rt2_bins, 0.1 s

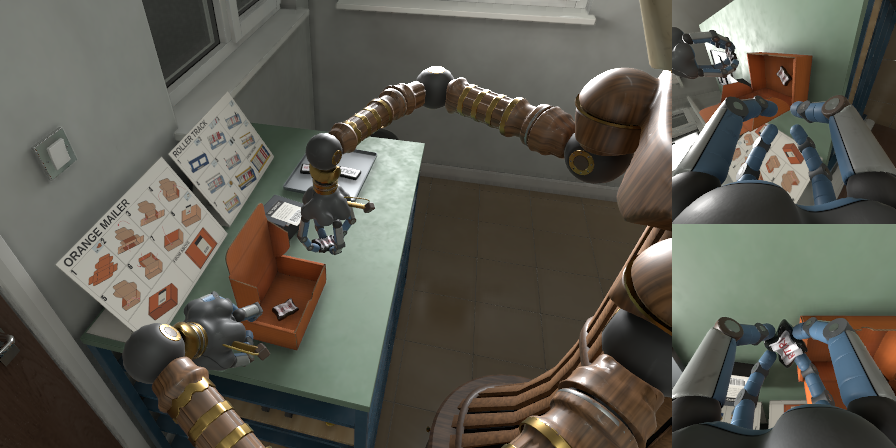R 661 -148 940, 0 -1 -100, 74 67 0, 46, tips 0 -31 179, 30 0 178, 1 35 179, -30 0 178. L 747 205 1023, -3 -71 -71, -68 53 -50, 34, tips 0 27 178, 26 0 178, 0 -27 179, -27 0 179. Base. Camera 410 681 1783, 20 -72 -67, -97 -25 -2

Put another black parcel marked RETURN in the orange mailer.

0 129 147 128 128 128 128 214 128 128 128 128 128 128 128 128 128 128 128 128 128 128 128 128 128 128 210 128 128 128 128 128 128 128 128 128 128 128 128 128 128 128
